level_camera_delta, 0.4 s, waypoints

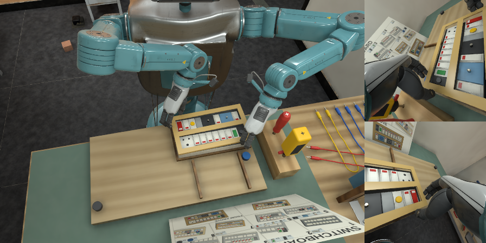R -22 760 473, 0 100 0, -62 0 -78, 44, tips 15 19 124, 20 80 126, 5 75 125. L 220 761 405, 1 100 0, 48 0 87, 46, tips 11 -15 124, 21 -76 126, 4 -76 125. Camera 854, 0 86 52, 100 0 0

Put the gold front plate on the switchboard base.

R502503503500502500483t502506500i500490499m500499499 L497504498500503500485t505495500i500501500m500501500
